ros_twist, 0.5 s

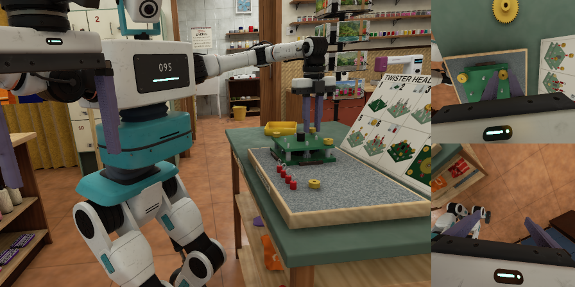R 330 -386 218, 0 0 -100, 0 -100 0, 128. L 446 357 107, 0 0 -100, 75 66 0, 26. Base. Camera 707 -564 333, -56 78 -28, 82 57 -6

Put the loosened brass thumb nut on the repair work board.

right_twist: {linear: {x: 0.000, y: 0.000, z: 0.000}, angular: {x: 0.00, y: 0.00, z: 0.00}}
right_gripper: {position: 0.128}
left_twist: {linear: {x: 0.007, y: -0.026, z: 0.058}, angular: {x: 0.01, y: 0.01, z: -0.26}}
left_gripper: {position: 0.000}
cmd_vel: {linear: {x: 0.000, y: 0.000}, angular: {z: 0.000}}
